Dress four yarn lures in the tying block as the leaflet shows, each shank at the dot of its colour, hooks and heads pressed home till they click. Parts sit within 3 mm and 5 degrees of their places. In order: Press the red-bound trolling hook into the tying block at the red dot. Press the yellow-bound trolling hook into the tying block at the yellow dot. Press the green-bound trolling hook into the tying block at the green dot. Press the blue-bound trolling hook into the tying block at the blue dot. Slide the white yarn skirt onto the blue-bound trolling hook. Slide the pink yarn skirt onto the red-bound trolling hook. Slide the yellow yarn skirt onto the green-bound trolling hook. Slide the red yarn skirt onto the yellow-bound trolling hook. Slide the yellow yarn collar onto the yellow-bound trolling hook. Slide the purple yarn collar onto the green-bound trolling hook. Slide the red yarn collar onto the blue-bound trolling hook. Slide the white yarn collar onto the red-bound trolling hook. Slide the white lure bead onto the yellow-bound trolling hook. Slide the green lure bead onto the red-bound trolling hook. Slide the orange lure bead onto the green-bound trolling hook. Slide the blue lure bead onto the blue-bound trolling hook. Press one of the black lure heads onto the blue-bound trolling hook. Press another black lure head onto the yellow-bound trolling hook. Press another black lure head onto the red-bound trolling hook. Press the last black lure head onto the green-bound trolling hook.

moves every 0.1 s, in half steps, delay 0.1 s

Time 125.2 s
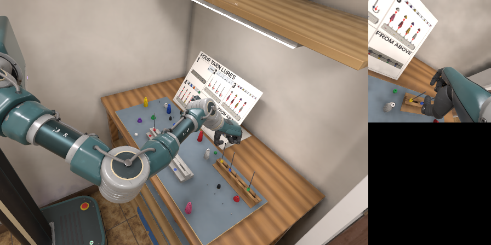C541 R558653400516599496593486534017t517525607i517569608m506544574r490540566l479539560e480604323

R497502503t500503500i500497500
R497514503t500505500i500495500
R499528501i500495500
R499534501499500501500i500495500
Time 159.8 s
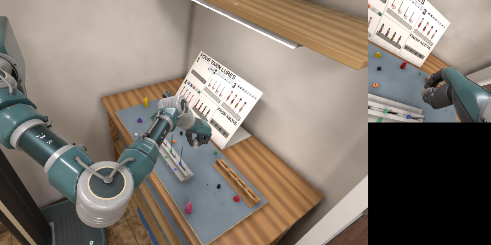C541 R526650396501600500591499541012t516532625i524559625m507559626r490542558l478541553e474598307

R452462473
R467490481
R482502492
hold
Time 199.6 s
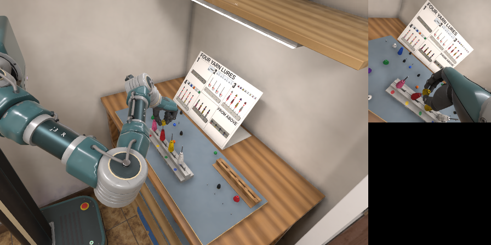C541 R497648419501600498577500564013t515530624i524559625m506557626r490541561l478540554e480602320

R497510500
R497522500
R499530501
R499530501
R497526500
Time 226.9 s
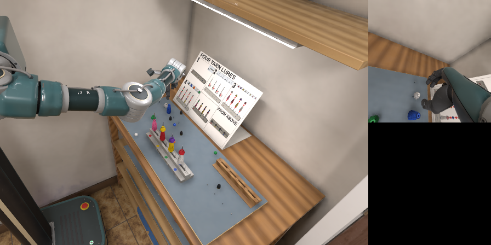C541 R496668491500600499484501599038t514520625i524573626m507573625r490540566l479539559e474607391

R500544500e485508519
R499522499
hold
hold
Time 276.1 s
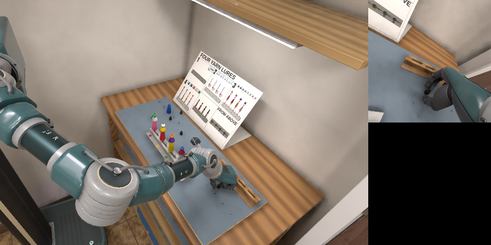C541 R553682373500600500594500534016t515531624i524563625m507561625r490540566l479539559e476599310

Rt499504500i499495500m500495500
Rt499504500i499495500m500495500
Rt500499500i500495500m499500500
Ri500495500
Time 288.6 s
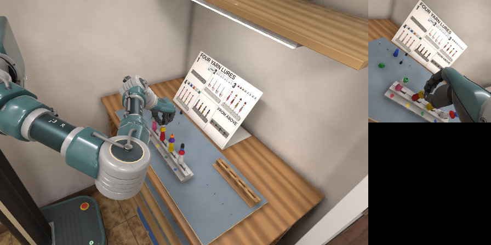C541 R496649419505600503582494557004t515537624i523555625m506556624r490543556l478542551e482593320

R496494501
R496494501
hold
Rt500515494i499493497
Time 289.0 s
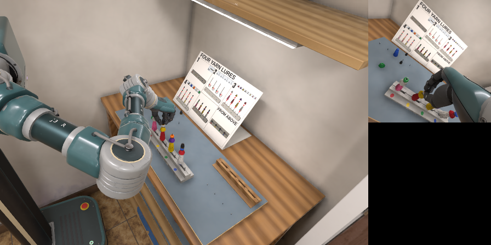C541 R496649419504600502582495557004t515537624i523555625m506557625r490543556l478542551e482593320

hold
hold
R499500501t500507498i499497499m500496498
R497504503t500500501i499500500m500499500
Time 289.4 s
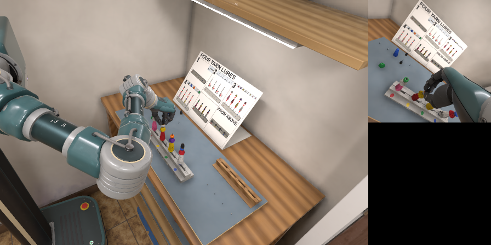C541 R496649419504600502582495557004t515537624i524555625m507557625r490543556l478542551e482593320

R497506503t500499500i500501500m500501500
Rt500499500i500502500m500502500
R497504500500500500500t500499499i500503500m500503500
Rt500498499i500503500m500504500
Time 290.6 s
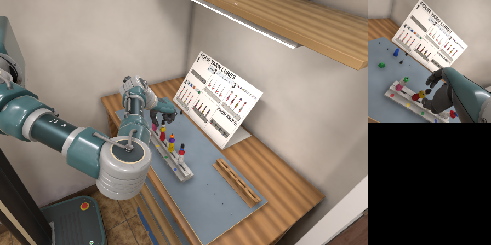C541 R496649419505600502582495557033t515523624i524571625m506571625r490542564l478540557e482594320

R498436504r500499501l501500501e504468499
R502430514r500499501e509460510
R508456536500492500500
R515492556500482500500l500500501
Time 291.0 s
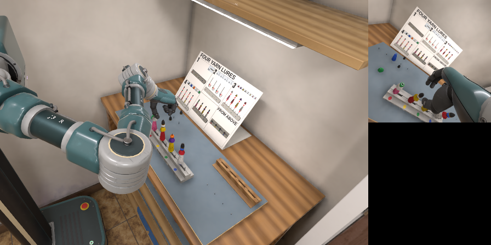C541 R496638420505600502582495557033t515523624i524571625m506571625r490540566l479539559e483588321

R523524568497472500500
R524542572497464500500
R522548569500462500500
R519546566500462500500
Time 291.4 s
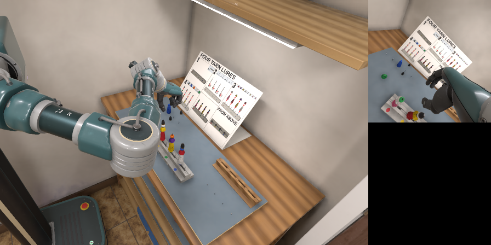C541 R501640433504600502570496571033t515523624i524571625m506571625r490540566l479539560e486589331

R519544563500462500500
R519544561500462500500
R519544561500462500500
R519542561500462500500
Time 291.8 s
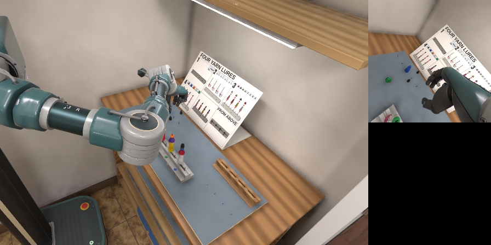C541 R505650447503600502548497588033t515523624i524571625m506571625r490540566l479539560e487592341

R519542561499462499500
R519544563497462500500
R519546566499462501500
R522548569500462500500
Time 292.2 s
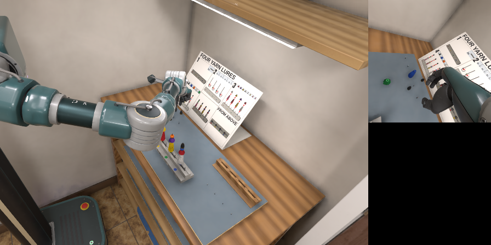C541 R510659459502600501522499597033t515523624i524571625m506571625r490540566l479539560e487596355

R522548566499466499500
R519546561499470499500
R514542546501480499500
R508536530501490499500
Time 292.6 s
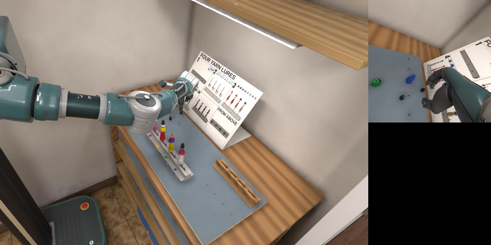C541 R515669474501600500498500600033t515523624i524571625m506571625r490540566l479539560e481604378

R504522513500496497500
hold
hold
hold
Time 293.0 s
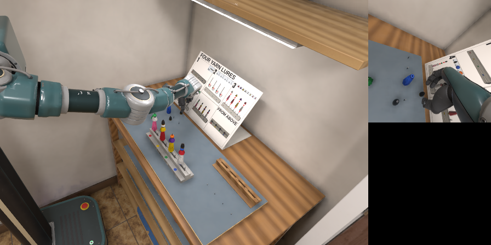C541 R516674478501600500492500600033t515523624i524571625m506571625r490540566l479539560e476607387

hold
hold
R496498498
hold
hold
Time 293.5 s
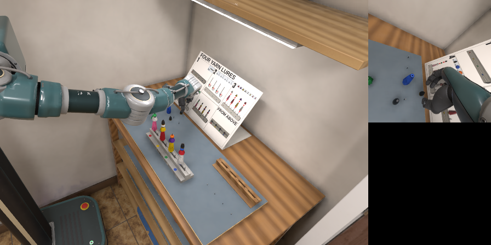C541 R516674478501600500493500600033t515523624i524571625m506571625r490540566l479539560e476607387

hold
R494512500t500503500i500497500m500497500
R493524501499500501500t500504500i500496500m500496500
R493528501m500496500
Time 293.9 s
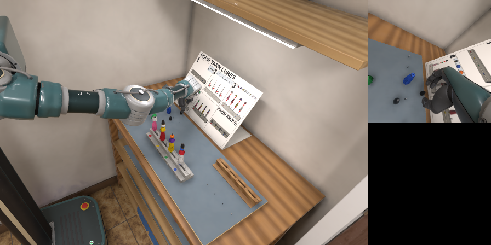C541 R516676477501600500493500600030t515524624i524569625m506569625r490540566l479539560e476607387

R493522501t500503500i500496500m500496500
R496518498t500503500i500496500m500496500
R496512498t500503500i500496500m500496500
Rt500503500i500496500m500496500
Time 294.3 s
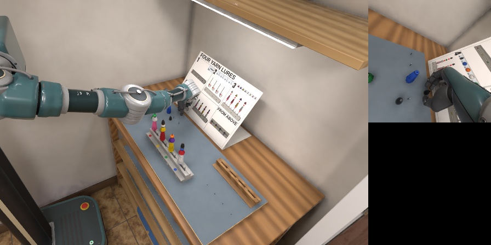C541 R516681478501600500493500600021t515528624i524564625m506564625r490540566l479539560e473609391

R496500498t500503500i500496500m500496500
Rt500503500i500496500m500496500
Rt500504500i500496500m500495500
Ri500496500m500495500
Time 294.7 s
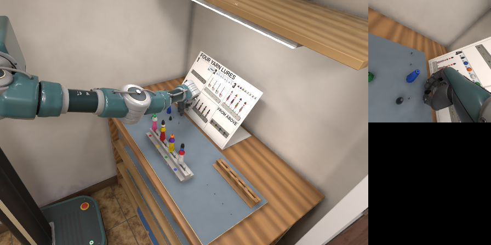C541 R516682478501600500493500600012t515532624i524559625m506559625r490540566l479539560e472610391

Rt500504500i500496500m500495500
Rt500499500i500495500m500501500
Ri500495500m500501500
Rt500502500i499499500m500498500
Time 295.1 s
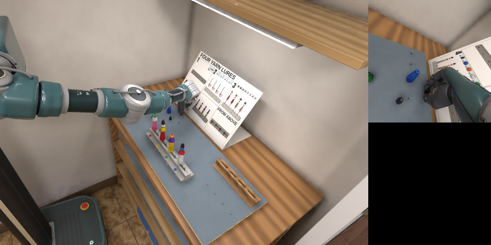C541 R516682478501600500493500600008t515533625i524555626m507557626r490540566l479539560e472610391

Rt500509498i499498498m500495498r500500499l500500499
Rt501512497i498497498m499494497r500500497l500500497
Rt501512496i499495498m499494497l501500497
Rt501512496m499494497r500500497
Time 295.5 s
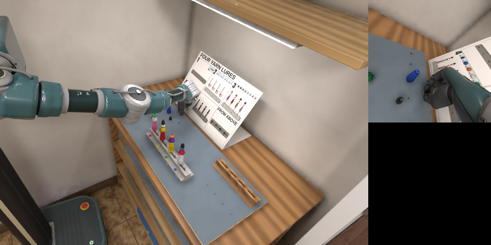C541 R516682478501600500493500600006t515534624i524554625m506556625r490540564l479539558e472610391

Ri499494498r500500497l501501498
Rm500493497l500500498
R494496500t500512496r500500497l500500498
R493484495r500500497l500500498
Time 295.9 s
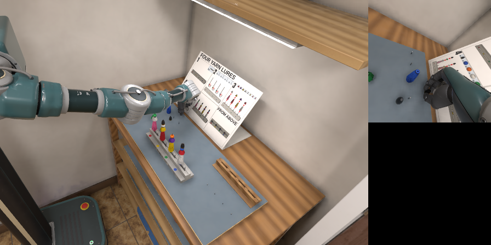C541 R516682478501600500493500600005t516535624i524554625m506555625r490540561l479540555e472610391

R491470490l500501498
R484458476500506500500t500513496i498494498r500501498l500501498e541480434
R474454464500512500500m500492497l500501498
R466450453500520500500t500514495i498493497m500492496r499501499
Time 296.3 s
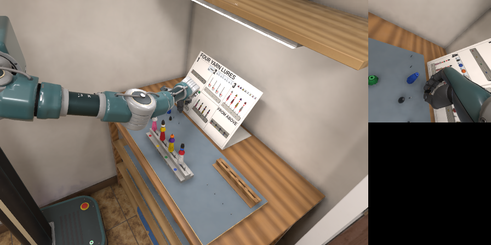C541 R514675475501600500496500600005t515535624i524554625m506556625r491540558l479541553e478608383

R461446447501528499500t501515495i498492497m499491496r499501499l500501499
R458446447503534500500l500501499
R456450448503536503500i498493497r500501499
R459454451501536501500r500501499
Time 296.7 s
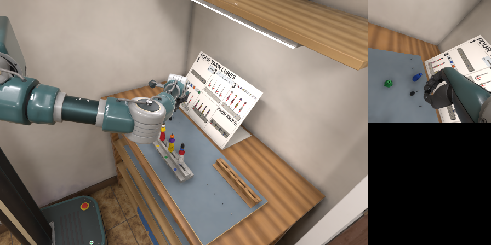C541 R507665463502600501516499599004t515535624i523553625m506555625r490541557l478542551e486598361

R462456451501536501500
R462456451501534501500
R462456448501534501500
R461454447500536500500
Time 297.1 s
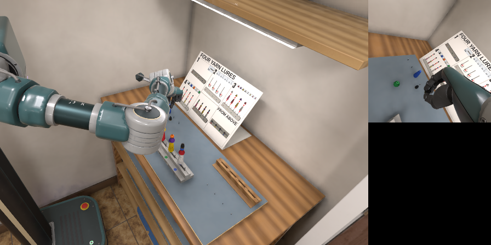C541 R499655452502600502540497591004t515535624i523553625m505555625r490542556l478542551e488593348

R458452444500536500500
R455454441500530500500
R455460438500524500500e494482454
R462476448499516501500
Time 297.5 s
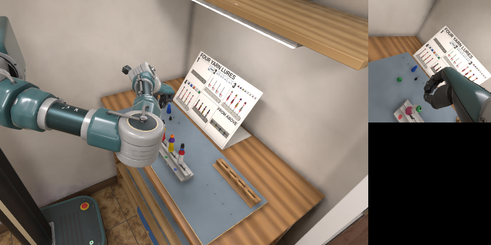C541 R491646440503600503561496579004t515535624i523553625m505555625r490542556l478542551e487590337

R472498466t500516495r500501500
R485510484
R495508494
hold
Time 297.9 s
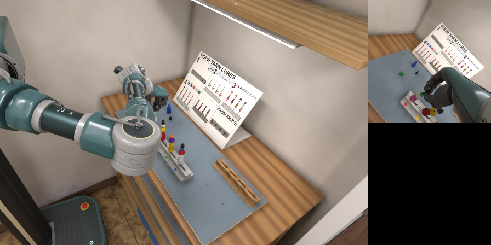C541 R486645433502600502565497576004t514536624i523553625m505555626r490543556l478542551e486589331

R496500501
hold
Ri499494498m500491495
hold
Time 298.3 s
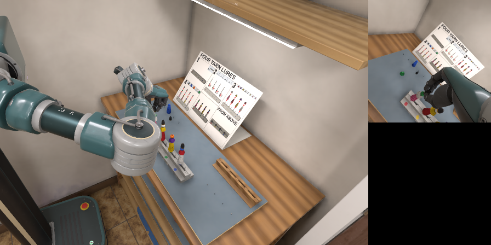C541 R486645433502600502565497576004t514536624i523553625m505556626r490543556l478542551e486589331

R497500503
hold
hold
hold
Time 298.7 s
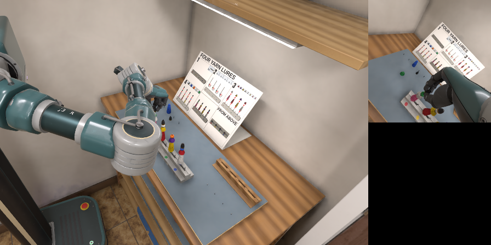C541 R486645433502600502564497576004t514536624i523553625m506556625r490543556l478542551e486589331

R497502503496500501500
R497506503491500502500
R498510504
R499510501
R497510500
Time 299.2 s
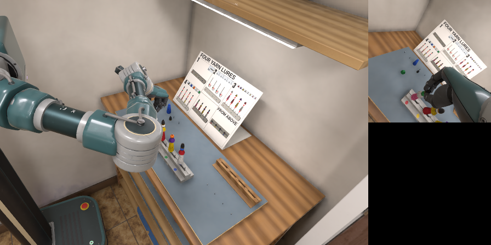C541 R486646434501600498565501576004t514536624i523553625m506556626r490543556l478542551e487589333

R497512500
R497514503
R497516503
R497516500
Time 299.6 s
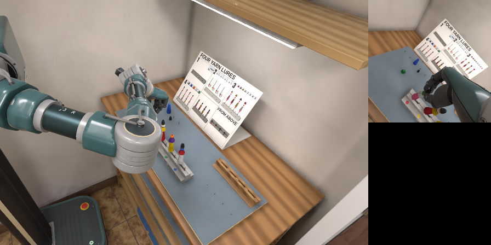C541 R486648434501600499564500576004t514536624i523553625m506555625r490543556l478542551e486590333

R497518500
hold
R497508500
R497500500
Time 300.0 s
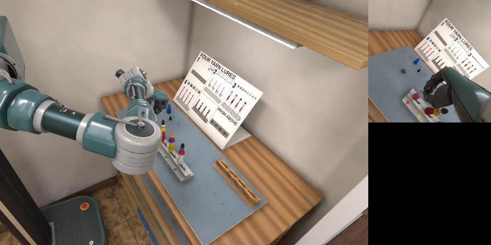C541 R486649434501600499564500576003t514536624i523553625m506555624r490543556l478542551e486591333

R496492501
R496490501
hold
hold
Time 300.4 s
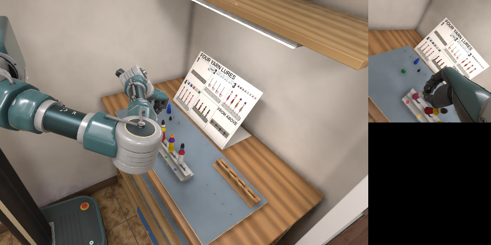C541 R486649434501600498565501576004t514536624i523553625m506555625r490543556l478542551e486591333

hold
hold
Rt501515494i499494497m500492496
R497500503t500507498i499497499m500496499
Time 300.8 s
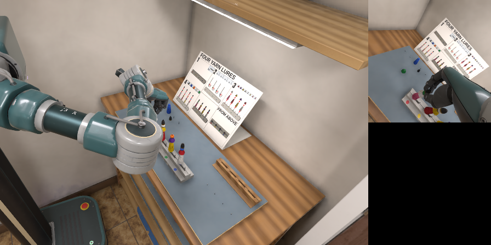C541 R486649434501600498565501576004t514536624i524554625m506555625r490543556l478542551e486591333

R497504503t500499500i499500500m499500500
R496504501i500501500m500501500
Rt500499500i500502500m500502500
Rt500498500i500503500m500503500
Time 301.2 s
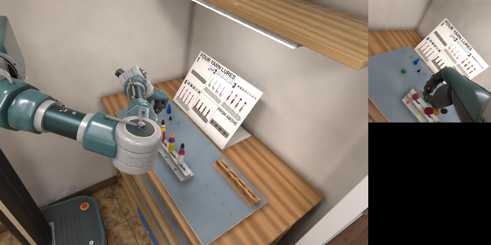C541 R486649434501600499564500576007t514534624i523554625m505557625r490543556l478542551e486591333

Rt500497500i500504500m500503500
Rt501492499i500511500m500510499r500498504l500500502
Rt501490500i500514500m501512500r500499504l501498505
Rr500497504l501497504
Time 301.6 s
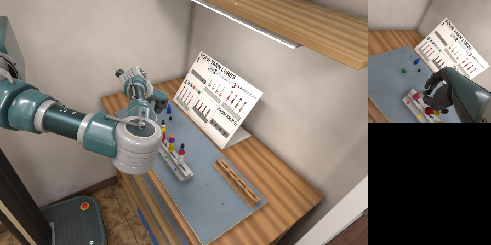C541 R486649434501600498564501576020t514528624i523562625m505564625r490542558l478542552e486591333

Rr500499505l501498505
Rr500499505l500500503
R497500503500502500500r500501503l500500503
R492500515500508500500r500500502
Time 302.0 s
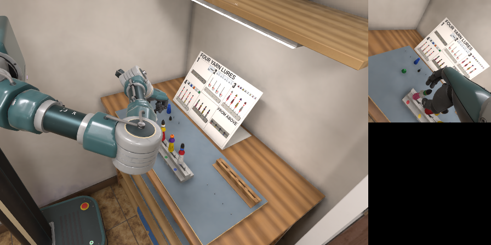C541 R486649434501600498565501576034t514522624i523571625m506571625r490540564l479540558e486591333

R484500527500518500500t501501500e508500542
R479504540500526500500r500500501l500500501e508508560
R478510544500532500500
R476516543500536500500
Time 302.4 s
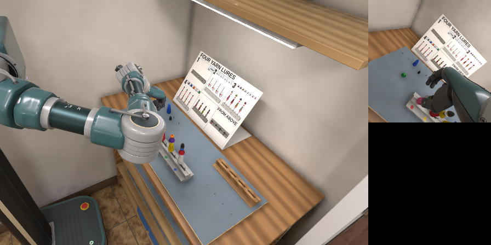C541 R483650440500600499575501566033t515523624i523571625m506571625r490540566l479539559e488592341

R479514540501538499500
R482512537500536497500
R484512536499536499500
R488514535500536500500
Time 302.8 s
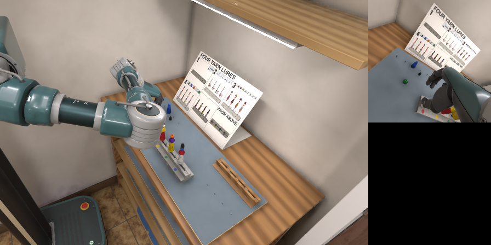C541 R480653448500600499590500544033t515523624i523571625m506571625r490540566l478539559e487598357

R491516535500536500500e483518566
R495516534500536500500e482514561
R498516534500536500500
R505518533500536497500
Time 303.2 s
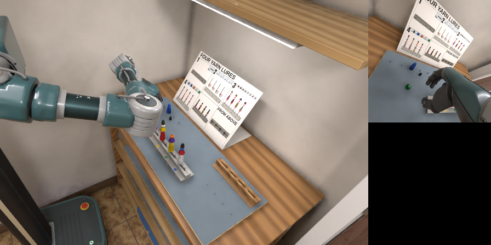C541 R479657455499600499598501519033t515523624i523571625m506571625r490540566l478539559e484602370

R511518530500534497500
R517516525500534500500
R523516520500536500500
R529516514501536499500
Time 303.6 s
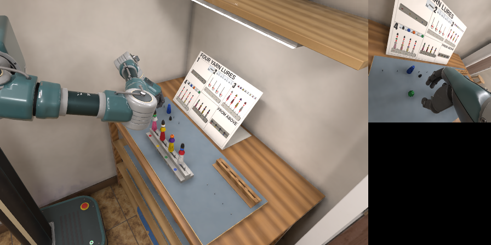C541 R482660461499600499600501493033t515523624i523571625m506571625r490540566l478539559e479606381

R532514512501536499500
R535512509501536499500e484502533
R538514509500536500500
R541516507500536500500
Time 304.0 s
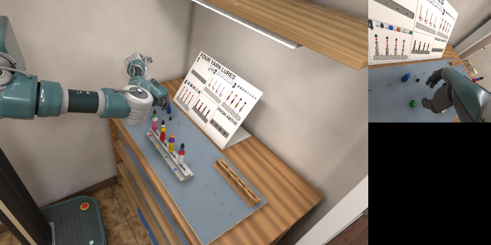C541 R489664464499600500594500467033t515523624i523571625m506571625r490540566l478539559e475608388

R542520505500534500500e481494536
R545526505500530497500e482486537
R545532505500524497500e478492536
R532536503501514499500
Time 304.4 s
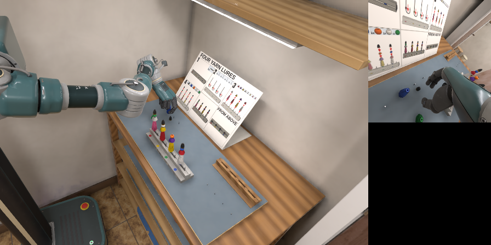C541 R499669465499600500584500445033t515523624i523571625m506571625r490540566l478539559e471607395

R517530501
R504518499
hold
R497500500
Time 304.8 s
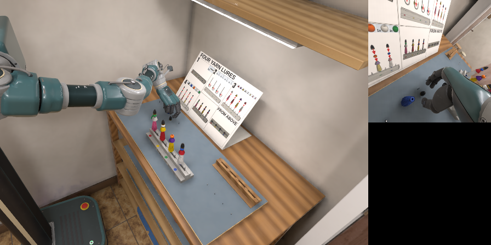C541 R503674465499600500582501442033t515523624i523571625m506571625r490540566l478539559e468608399

hold
R497500500t500503500i500498500m500497500
R499512499t500505500i500496500m500495500
R499524499t500505500m500495500
R499528499499500499500t500505500i500496500m500495500
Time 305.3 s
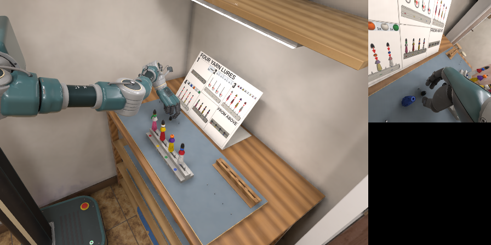C541 R503676465500600500582501442026t515526624i523568625m506567625r490540566l478539559e468609399

R497524497t500504500i500496500m500495500
R496518498t500504500i500496500m500495500
R497512500t500504500i500496500m500495500
Rt500504500i500496500m500495500
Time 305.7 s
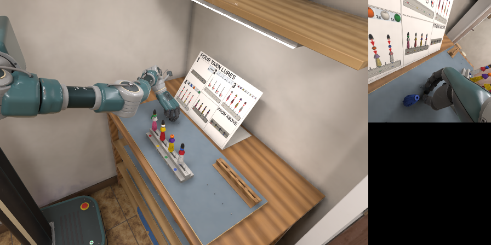C541 R503681465500600500582500442016t516532624i523563625m506561626r490540566l478539559e466611400

Rt499504500i500496500m500494500
Rt499505500i500496500m500494500
Rt499500500i500496500m500499499
Ri500495500
